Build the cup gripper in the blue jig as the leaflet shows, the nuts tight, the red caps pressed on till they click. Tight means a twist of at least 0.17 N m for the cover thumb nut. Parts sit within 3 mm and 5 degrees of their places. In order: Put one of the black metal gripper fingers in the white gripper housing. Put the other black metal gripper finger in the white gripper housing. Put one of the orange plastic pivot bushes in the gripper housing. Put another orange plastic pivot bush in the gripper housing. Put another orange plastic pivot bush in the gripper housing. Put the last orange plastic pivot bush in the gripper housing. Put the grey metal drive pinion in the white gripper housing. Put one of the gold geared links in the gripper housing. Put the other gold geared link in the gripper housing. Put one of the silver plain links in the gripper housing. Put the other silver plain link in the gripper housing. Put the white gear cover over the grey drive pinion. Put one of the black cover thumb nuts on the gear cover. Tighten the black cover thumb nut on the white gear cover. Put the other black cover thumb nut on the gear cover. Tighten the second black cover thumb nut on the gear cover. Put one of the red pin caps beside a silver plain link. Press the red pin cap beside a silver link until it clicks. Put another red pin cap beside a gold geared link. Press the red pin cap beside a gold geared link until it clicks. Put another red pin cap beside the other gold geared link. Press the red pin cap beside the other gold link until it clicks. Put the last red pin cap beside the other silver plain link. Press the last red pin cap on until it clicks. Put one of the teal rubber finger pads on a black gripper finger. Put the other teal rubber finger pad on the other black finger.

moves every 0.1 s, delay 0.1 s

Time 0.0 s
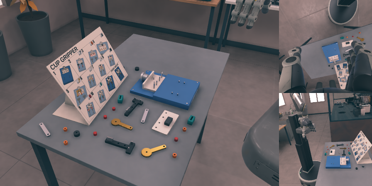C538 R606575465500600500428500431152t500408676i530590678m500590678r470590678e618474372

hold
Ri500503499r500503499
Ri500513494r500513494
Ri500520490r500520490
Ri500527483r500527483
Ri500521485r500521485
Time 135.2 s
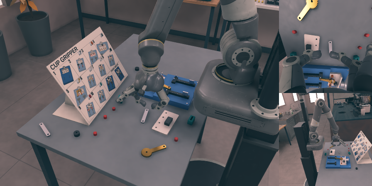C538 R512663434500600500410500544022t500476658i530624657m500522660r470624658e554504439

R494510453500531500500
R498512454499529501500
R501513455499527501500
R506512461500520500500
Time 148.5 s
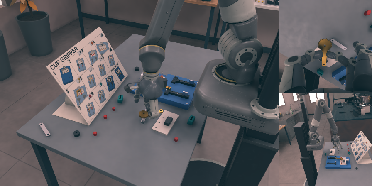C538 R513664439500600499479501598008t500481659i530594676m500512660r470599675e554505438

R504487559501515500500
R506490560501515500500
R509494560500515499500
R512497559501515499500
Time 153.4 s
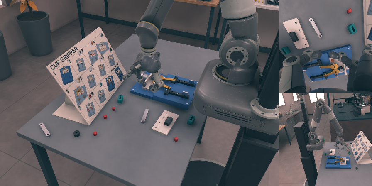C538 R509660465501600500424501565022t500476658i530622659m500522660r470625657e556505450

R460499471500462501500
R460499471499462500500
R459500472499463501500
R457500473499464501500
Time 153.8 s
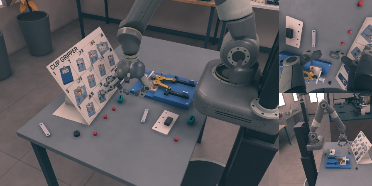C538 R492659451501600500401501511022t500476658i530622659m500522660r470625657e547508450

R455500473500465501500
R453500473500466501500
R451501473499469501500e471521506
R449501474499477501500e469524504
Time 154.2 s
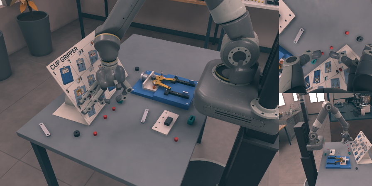C538 R472659438501600500410501457022t500476658i530622659m500522660r470625657e535515450

R446502475500486501500
R444502475500494501500
R442503475500498501500
R441504478
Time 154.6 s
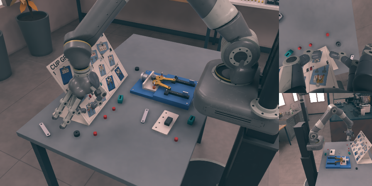C538 R449660426501600500423500436022t500476658i530622659m500522660r470625657e520527449

R442505481
R444506485
R448506489
R452509496
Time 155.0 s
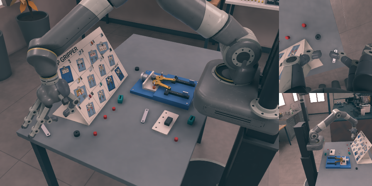C538 R423662417501600500423501436022t500476658i530622659m500522660r470625657e505545442

R457512503
R467516510
R480518517
R491517519
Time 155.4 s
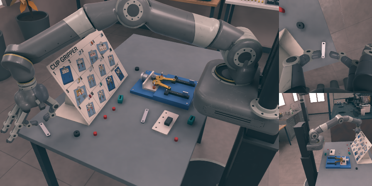C538 R405667417501600500423501436022t500476658i530622659m500522660r470625657e496565437

R497512516
R500507509
R501503503
hold
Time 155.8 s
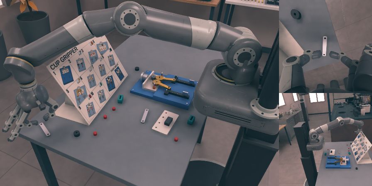C538 R403673424500600500423500436022t500476658i530622659m500522660r470625657e494571439

hold
hold
R500505502
R499510503500501500500
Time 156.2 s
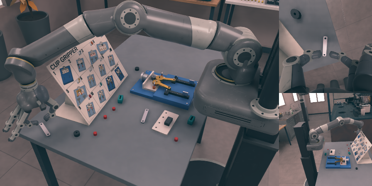C538 R403673424500600500423500436022t500476658i530622659m500522660r470625657e494570440

R499517502
R499520500
R501519499
R500514500
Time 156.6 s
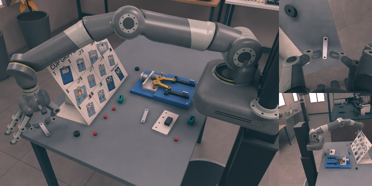C538 R402680424500600500422500437022t500476658i530622659m500522660r470625657e493575440

R500509501
R500505500
hold
hold
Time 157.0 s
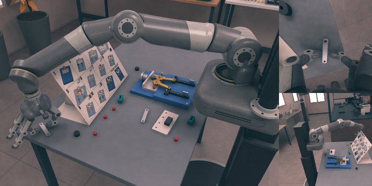C538 R402684424500600500422500437022t500476658i530622659m500522660r470625657e493578439

hold
R500501500t500505500i500502498m500495500
hold
R501501500m500495500
Rt500504500i500503497m500495500
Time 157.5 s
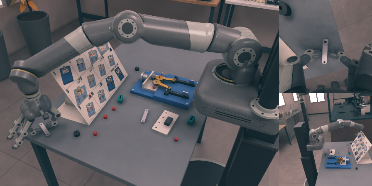C538 R402685424500600500422500437015t500479658i530622660m500518660r470625657e493578439

Rm500495500
Rt500504500m500495500
Rt500500499m500498499
Rt500502497i500501499m500495496r500496503
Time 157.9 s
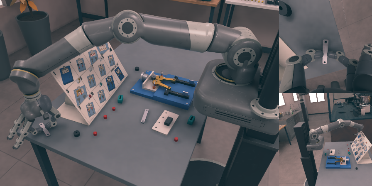C538 R403685424500600500422500437009t500482659i530621660m500514661r470625657e493578439

R500498501i500499500r500494505
R500495501t500504498i500499501m500494497r500493506
R500491500t500505498i500499501r500493506
R500489499i500499500m500493498r500492506
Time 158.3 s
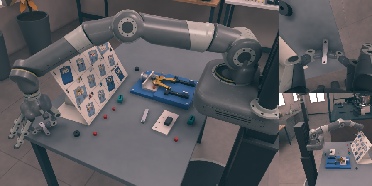C538 R403684424500600500422500437008t500481658i530617664m500513660r470620661e493577440

R502488498t500505497i500498502m500492496
R504488496t500506497i500497502m500491496r500494504
R510487491i500493505m500490495r500493504
R518487486t500507496m500489494r500493504
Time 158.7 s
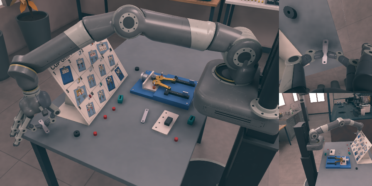C538 R403679424500600500422500437008t500482658i530615665m500514660r470612667e494573440

R528486484i500493505r500493504
R538486485t500508496i500494504m500488494r500492505
R547486490500498500500i500495503m500488493r500492504e520454509
R552487496
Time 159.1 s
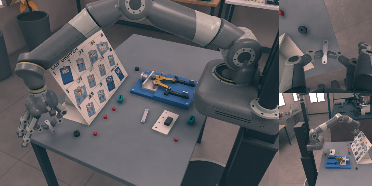C538 R415673417499600500422499437008t500482658i530607671m500513660r470603672e499556440

R556489502500498499500i500497501r500496502
R559491507500497498500i500497502r500497501
R561492512500496498500i500496502
R560492517500496499500
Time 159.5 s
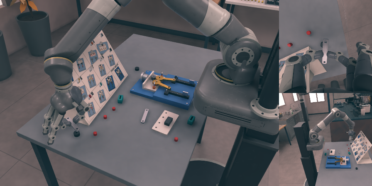C538 R443668418499600500426499433008t500482659i530603673m500513660r470595676e515532446

R559493522500497499500
R557494525500497499500i500498501
R555495528500496498500
R553495531500496498500
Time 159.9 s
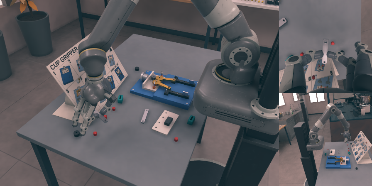C538 R465665427498600500429499430008t500482659i530599675m500513660r470595676e527521450

R551495534499497499500
R550495537500497499500
R548496539500497499500
R546497541500497499500
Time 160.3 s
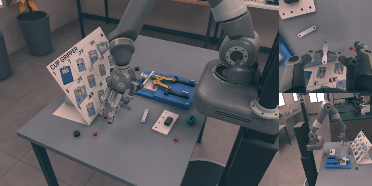C538 R488663442499600500433499426008t500482659i530598675m500513660r470595676e543512456

R544497544500497499500
R543497545500497499500
R540498546
R537500545501499499500
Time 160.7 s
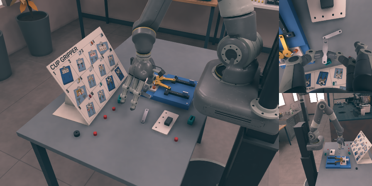C538 R508662462499600499436499423008t500482659i530598675m500513660r470595676e557506461

R532501540
R528503534
R522505525
R517507516
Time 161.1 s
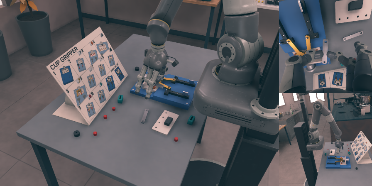C538 R524663481499600499437499422008t500482659i530598675m500513660r470595676e567506467

R511507508
R504506503
R501504500
hold
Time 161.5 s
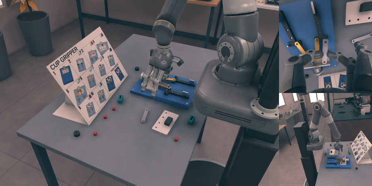C538 R527665484500600499437499422008t500482659i530598675m500513660r470595676e566507470

hold
hold
R499501501
R499503501
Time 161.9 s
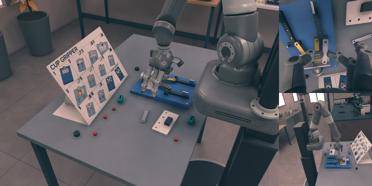C538 R527666484500600500437500422008t500482659i530598675m500513660r470595676e566507469

R499504500
R500505500
R500506500
R500507500
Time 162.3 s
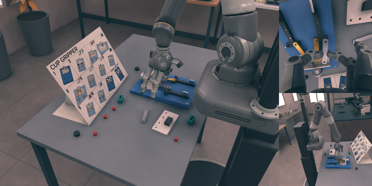C538 R527668485500600500437500422008t500482659i530598675m500513660r470595676e563508471

R500507500
R500506500
R500507500
R500509500
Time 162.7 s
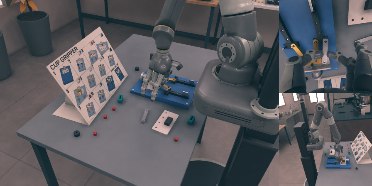C538 R527671484500600500437500422008t500482659i530598675m500513660r470595676e561509473

hold
R500505500
R500505500
hold
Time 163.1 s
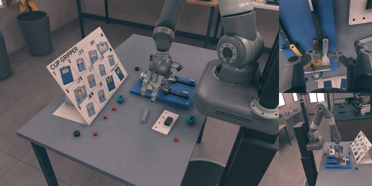C538 R527672485500600500437500422008t500482658i530598675m500514659r470595676e560510473

hold
R500503500
R500501500
R500497500
R500492500
R500489500
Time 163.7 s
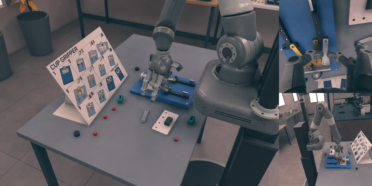C538 R527671485500600500437500422008t500482658i530598675m500514660r470595676e561510473

R500488500
R499491500
R499494500
Rt500506497i500499500m500493498
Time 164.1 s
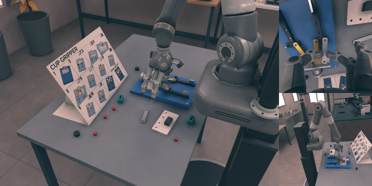C538 R527667484500600500437500422000t500485657i530598675m500507656r470595676e565507470

R500499500t500505498
Rt500503501i500527481m500501504r500530481
Rt500504501
Rt500502500m500502502
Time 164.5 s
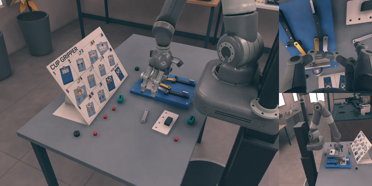C538 R527666485500600500437500422000t500487657i530603672m500506658r470602673e565507470

R500499499t500500499i500507494m500501500
R498496496500501500500t500497499m500504500
R495494491500503500500t500492499m500510500
R491496483500510500500t500490500i500501500m500513501
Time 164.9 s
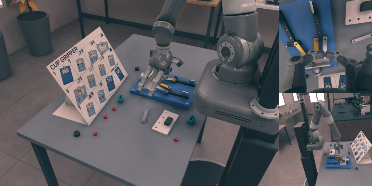C538 R526665483500600500436500423001t500486658i530624657m500510659r470624657e566506468

R488499476500518500500t500492500
R484503470500527500500
R482506467500533500500m500502500
R482507466500535500500
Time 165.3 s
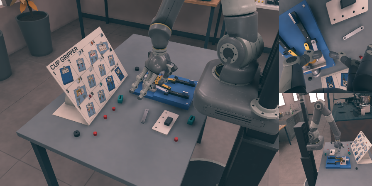C538 R521665472500600500415500448020t500477658i530625657m500521660r470624657e558506461

R483507467500536500500
R483507467499535501500
R483508467499533501500
R485508471500527500500
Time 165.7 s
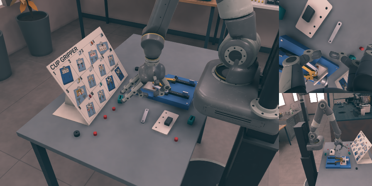C538 R514668459500600500400500493021t500477658i530625657m500521660r470624657e551507454

R487508477500519500500
R492508484500511501500
R496508491
R498506495
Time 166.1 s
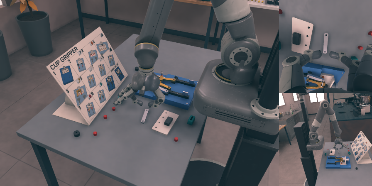C538 R509672448500600501403500525021t500477658i530625657m500522660r470624657e543510446

R499502499499500500500
hold
hold
R501504500
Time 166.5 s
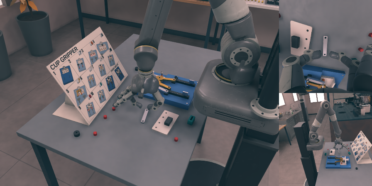C538 R508673447500600500403500525021t500477658i530625657m500522660r470624657e541511446

R501510501
R500517501
R500520501
R500518500
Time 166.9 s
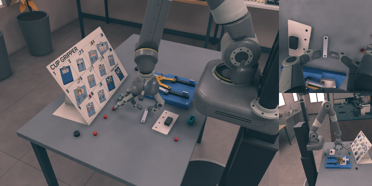C538 R508679448500600500403500525021t500477658i530625657m500522660r470624657e534515447

R500514499
R500509500
R500505500
R500502500
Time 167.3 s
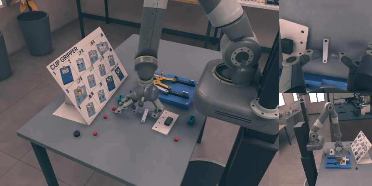C538 R508684447500600500403500525021t500477658i530625657m500522660r470624657e530518447

hold
hold
R500500500t500506500m500495500
R500501500
R499501499m500495500
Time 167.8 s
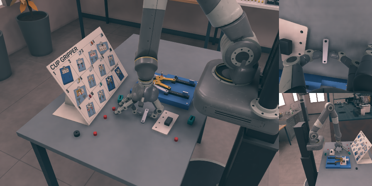C538 R508685447500600500403500525017t500479658i530625657m500519660r470624657e529519447

R499501499t500504500m500495500
Rt500503500m500495500
Rt500503500m500495500
Rt500501498i500499501m500496497r500499501
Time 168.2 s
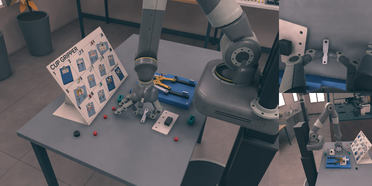C538 R508685447500600500403500525009t500483659i530625657m500515661r470624657e529519447

Ri500497503m500495497r500495505
R500498500i500495504r500493506
R500494500t500504498i500495504m500495498
R500491500i500495504m500494497r500495504
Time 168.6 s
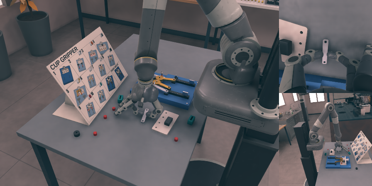C538 R508684447500600500403500525008t500482658i530620661m500514660r470618662e530518447

R501489500t500505498i500492506r500494504
R501483501i500492506m500492496r500494504
R501478502500501500500t500506497i500492505r500493504
R503474506500505500500i500493504m500491496r500492505
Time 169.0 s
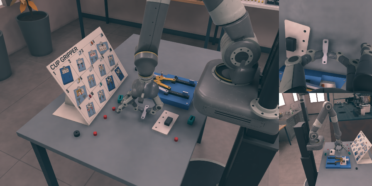C538 R508678447500600500403500525008t500482658i530612667m500514660r470612667e535515447

R506472511500510500500t500507496i500493504m500490495r500492505
R510475521500516500500i500492505m500489494r500492505
R515479529500521499500t500508496i500492505m500488494r500492504
R518484536500526499500i500492504r500493503
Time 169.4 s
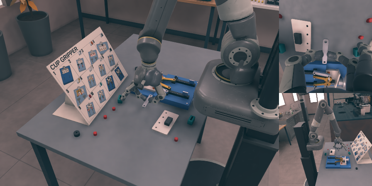C538 R513665456500600500412500547008t500482658i530602673m500514660r470601673e552506448

R520489540500529500500i500495502r500494503
R522493542500531500500
R522495543500532499500i500498501
R521497542500532499500
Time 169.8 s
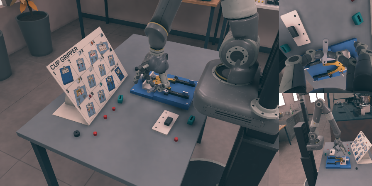C538 R521662472500600500438500578008t500482658i530597675m500514661r470596676e558504451

R521498542501532500500
R522499543501531500500
R522500543501530499500
R521501540501527499500
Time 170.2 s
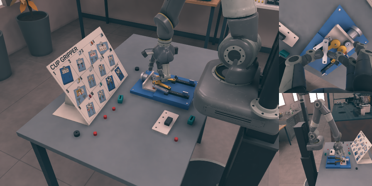C538 R530661491499600499482500598008t500482658i530595676m500514661r470596676e561504456

R519501537501523500500
R517502533501518500500
R514503528500513499500
R511505522500507499500
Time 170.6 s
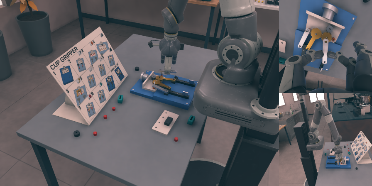C538 R538662507500600500515500599008t500482658i530595676m500514661r470596676e560506463

R508507516501502500500
R505507509
R502507503
hold
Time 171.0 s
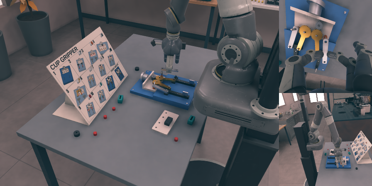C538 R541665513500600500519500598008t500482658i530595676m500514661r470596676e559509469

R499501499
hold
hold
R500501500
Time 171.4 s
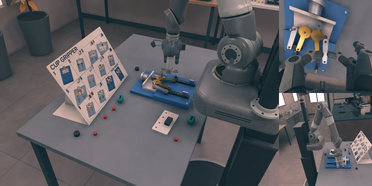C538 R540665513500600500519500598008t500482658i530595676m500514661r470596676e558509470

R500502499
R500502499
R500502500
R500503500
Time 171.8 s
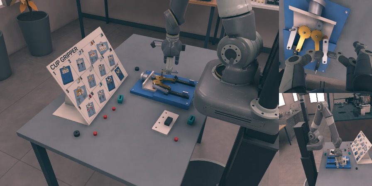C538 R540666513500600500519500598008t500482658i530595676m500514661r470596676e558509470

R500505500
R500507500
R500507500
R500506500
